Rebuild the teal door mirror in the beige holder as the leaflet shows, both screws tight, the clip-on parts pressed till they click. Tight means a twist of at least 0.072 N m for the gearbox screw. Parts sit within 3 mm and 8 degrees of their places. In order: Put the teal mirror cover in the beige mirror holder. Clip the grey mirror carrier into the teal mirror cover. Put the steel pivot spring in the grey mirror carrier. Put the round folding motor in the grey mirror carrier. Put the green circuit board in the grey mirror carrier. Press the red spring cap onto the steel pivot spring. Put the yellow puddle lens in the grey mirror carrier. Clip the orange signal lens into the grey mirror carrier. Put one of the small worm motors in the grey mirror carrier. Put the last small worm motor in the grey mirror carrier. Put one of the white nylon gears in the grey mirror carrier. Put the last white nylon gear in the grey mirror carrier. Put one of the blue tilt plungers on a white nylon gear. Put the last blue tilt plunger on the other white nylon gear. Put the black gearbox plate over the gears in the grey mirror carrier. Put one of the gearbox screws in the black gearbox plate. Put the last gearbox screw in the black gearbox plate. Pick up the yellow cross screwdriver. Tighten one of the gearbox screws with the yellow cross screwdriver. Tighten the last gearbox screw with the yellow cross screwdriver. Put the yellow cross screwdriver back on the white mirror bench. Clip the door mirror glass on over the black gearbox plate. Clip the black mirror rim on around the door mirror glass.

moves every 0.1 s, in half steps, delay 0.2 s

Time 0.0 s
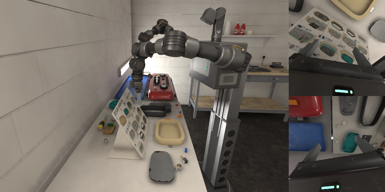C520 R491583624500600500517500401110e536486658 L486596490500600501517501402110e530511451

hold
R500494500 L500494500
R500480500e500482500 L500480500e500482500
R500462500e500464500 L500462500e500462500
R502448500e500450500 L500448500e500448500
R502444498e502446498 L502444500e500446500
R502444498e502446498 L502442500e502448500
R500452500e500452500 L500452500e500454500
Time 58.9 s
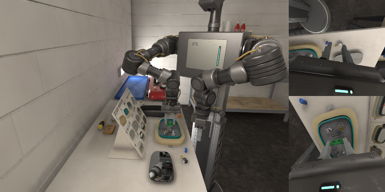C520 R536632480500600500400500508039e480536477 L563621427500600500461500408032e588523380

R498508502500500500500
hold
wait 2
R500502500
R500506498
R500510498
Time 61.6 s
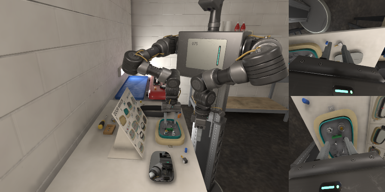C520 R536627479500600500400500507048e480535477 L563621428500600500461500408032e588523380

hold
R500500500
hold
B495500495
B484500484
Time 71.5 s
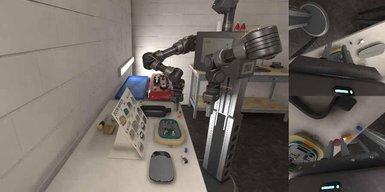C520 R557638540500600500565500576021e506548567 L585604458500600500434500425032e600508406

R479486407498496500500e516472448
R477486406500494500500
R479488407
R478488409500496500500
R478488409498496500500
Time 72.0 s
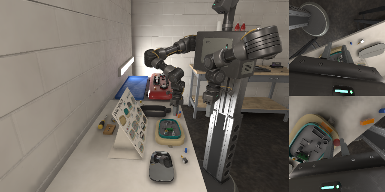C520 R552635517500600500562499579021e509541554 L585604458500600500434500425032e600508406

R479486407498496502500
R479488407498496502500
R479490405500496502500
R479494405500496500500
R479498405500496500500
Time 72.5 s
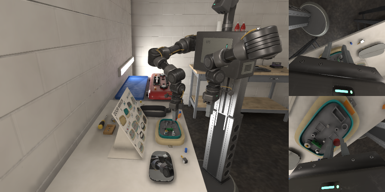C520 R547632495500600500559500580021e515538542 L585604458500600500434500425032e600508406

R478506409498496500500
R481516425498496502500
R486526446
R493522470
hold
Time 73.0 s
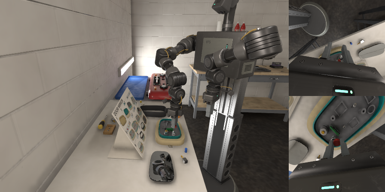C520 R542634474500600500557500582021e527537528 L585604458500600500434500425032e600508406

hold
hold
hold
hold
R500502500
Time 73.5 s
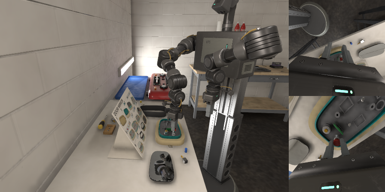C520 R541636472500600500557500582021e531539525 L585604458500600500434500425032e600508406

R500506500
R500510500
R500512500
R500512500
R500512500
R500510502
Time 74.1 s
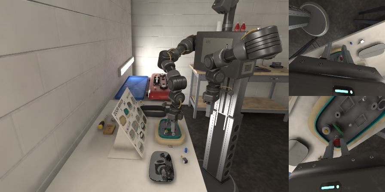C520 R541638472500600500557500582021e531540525 L585604458500600500434500425032e600508406

hold
hold
R500506502
R500510500
hold
hold
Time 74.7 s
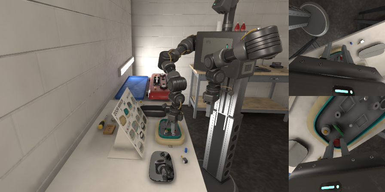C520 R541639472500600499557500582021e532541525 L585604458500600500434500425032e600508406

hold
R500504500
R500502500
R500500500
hold
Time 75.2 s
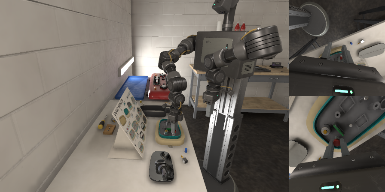C520 R541639472500600500557500583021e532541524 L585604458500600500434500425032e600508406

hold
R500500500500500500510
hold
hold
hold
R499488506500498500500
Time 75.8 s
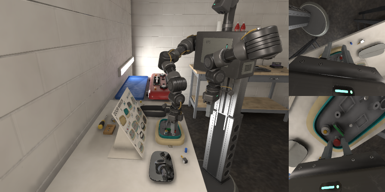C520 R541639472500600500557500582031e532541525 L585604458500600500434500425032e600508406

R496466511500496500500
R488446534500490500500
R475440569500482500500
R465448603500472498500
R457462624500466498500
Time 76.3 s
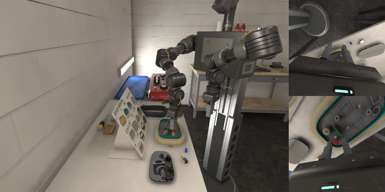C520 R540633476500600500553500585031e528538527 L585604457500600500434500425032e600508406

R455482634500464498500
R454494636502462500500e430476615
R455502634502462500500e440478617
R455504632502462498500
R455506634502464498500
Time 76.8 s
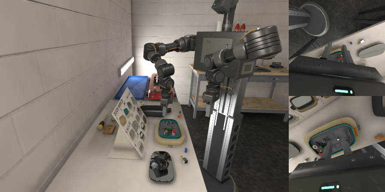C520 R530626505500600499527501596031e508530551 L585604458500600500434500425032e600508406

R455506634500464500500
R455506634500464500500
R454506636500462500500e483484635
R454504636502462500500
R455504634500462500500
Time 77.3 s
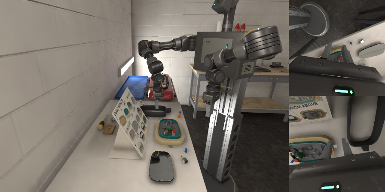C520 R519628537500600500496500600031e498527581 L585604458500600500434500425032e600508406

R455506632500462500500
R455506634500462500500
R455506632500464500500e535500639
R455506634502464500500e544502636
R455506634502462500500e550500623
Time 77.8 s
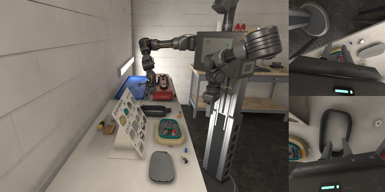C520 R508629569500600500465500594031e499524615 L585604458500600500434500425032e600508406

R455508632500462500500e554496612
R455512632500462500500e558502602
R455520632500462500500
R458536626502464500500
R461554613500468500500
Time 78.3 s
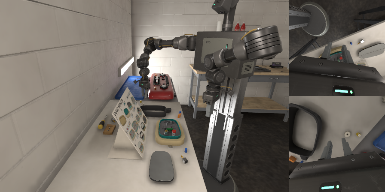C520 R497631601500600500439500579031e511524644 L585604458500600500434500425032e600508406

R472562586500476500500e519530520
R482560552500486502500
R492544521500492502500
hold
hold
